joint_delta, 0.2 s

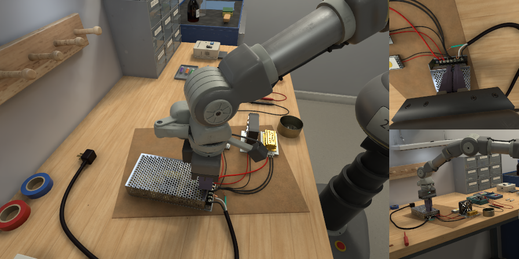R joints 9 74 -14 48 16 60 20, 676 -165 959, 0 0 -100, 66 75 0, 6. Torso joints 266. Camera 835 38 1360, -39 -61 -69, -84 55 -1

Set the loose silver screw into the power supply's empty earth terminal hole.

R508489532509464496343499
